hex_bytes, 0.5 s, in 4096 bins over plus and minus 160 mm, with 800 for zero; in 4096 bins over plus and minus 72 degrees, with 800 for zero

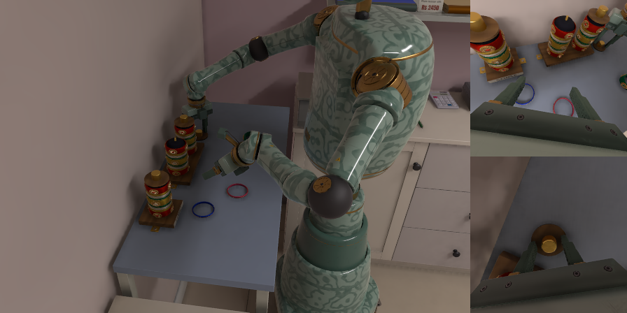R -147 874 1389, 0 100 0, 80 0 59, 48. L -56 763 1002, -56 69 46, 64 1 77, 88. Base. Camera 896, 0 58 81, 100 0 0

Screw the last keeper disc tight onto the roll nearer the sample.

7FE7FB80C800800800CD0800800800800800800320800800800
